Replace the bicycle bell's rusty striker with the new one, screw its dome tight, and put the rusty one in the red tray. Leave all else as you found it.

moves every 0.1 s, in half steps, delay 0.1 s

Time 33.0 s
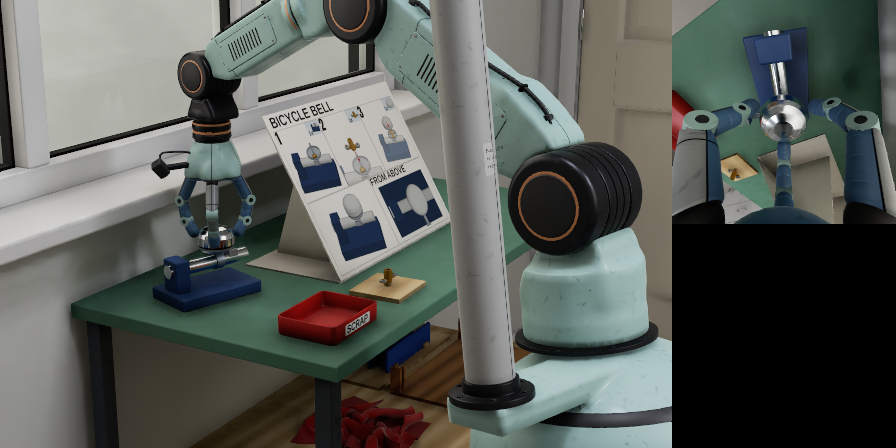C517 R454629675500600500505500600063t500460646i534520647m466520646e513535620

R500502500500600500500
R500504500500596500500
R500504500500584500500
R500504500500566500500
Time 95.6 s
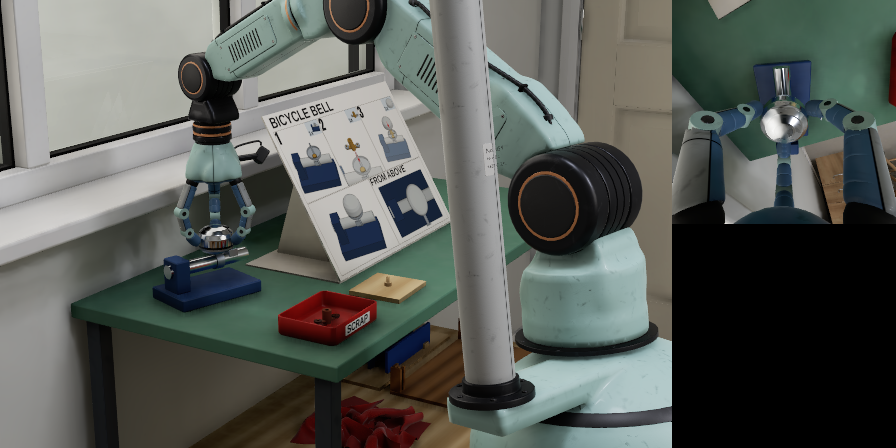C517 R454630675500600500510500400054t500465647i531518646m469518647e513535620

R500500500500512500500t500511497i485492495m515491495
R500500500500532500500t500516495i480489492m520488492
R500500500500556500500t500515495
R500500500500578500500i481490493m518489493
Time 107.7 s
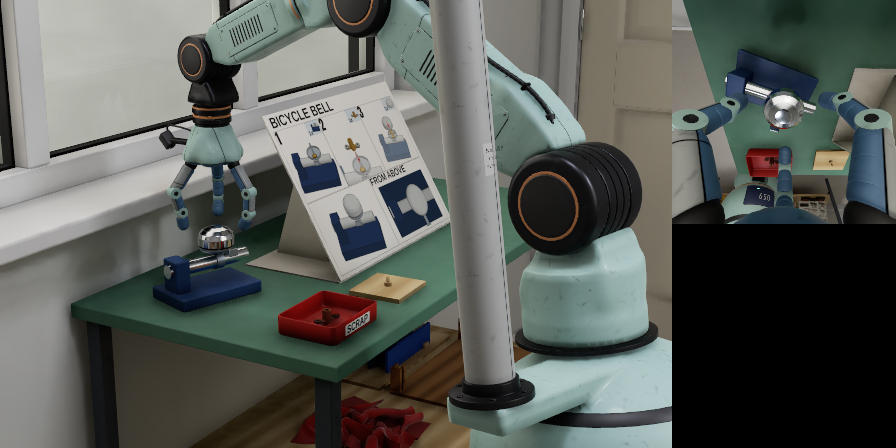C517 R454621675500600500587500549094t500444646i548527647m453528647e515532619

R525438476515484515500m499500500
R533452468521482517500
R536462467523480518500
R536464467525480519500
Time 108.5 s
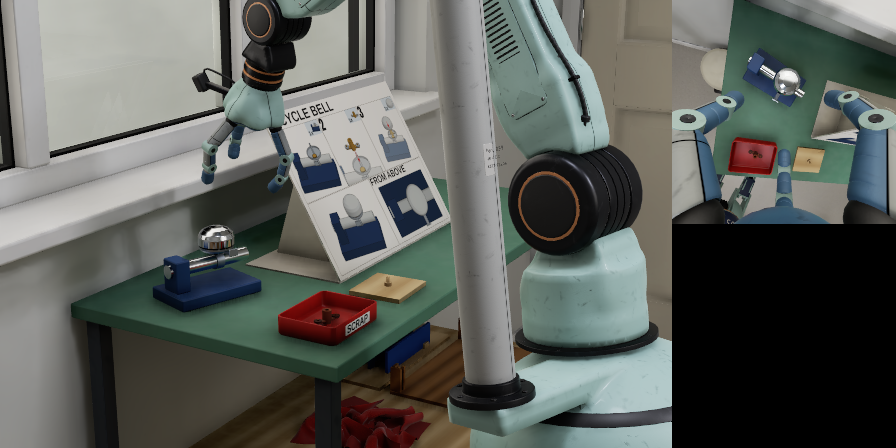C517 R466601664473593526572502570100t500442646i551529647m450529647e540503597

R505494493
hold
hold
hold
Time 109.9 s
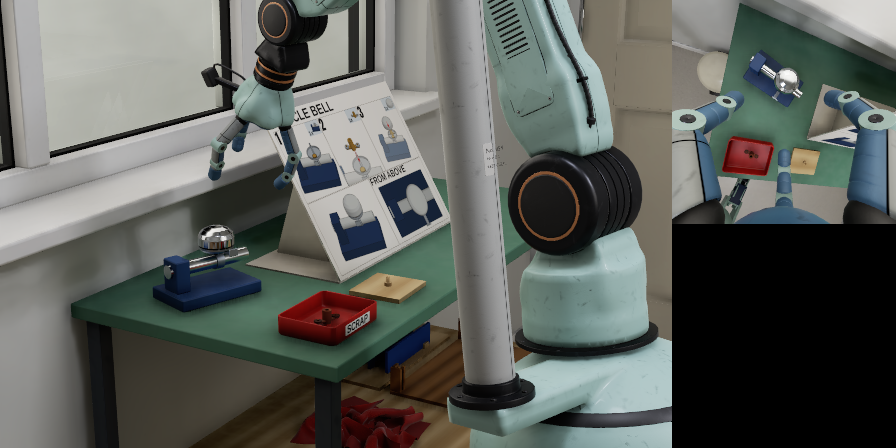C517 R467599663469591529569501572100t500442646i551529647m450529647e543501594

hold
hold
hold
hold
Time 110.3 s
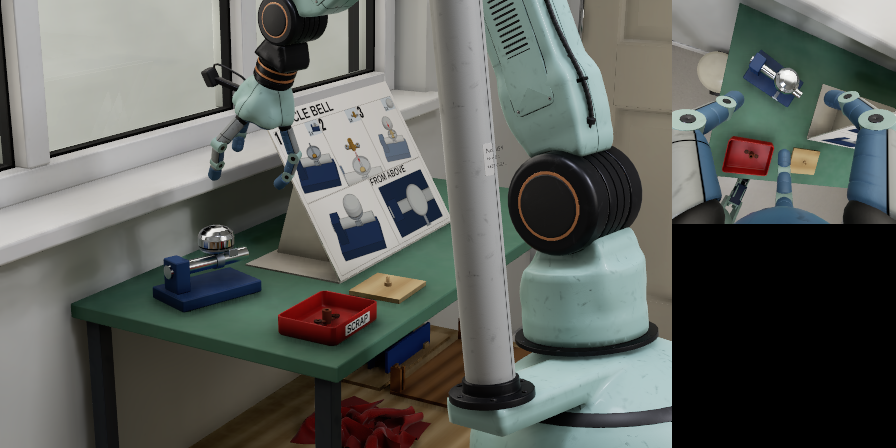C517 R467599663469591529569501572100t500442646i551529647m450529647e543501594

done
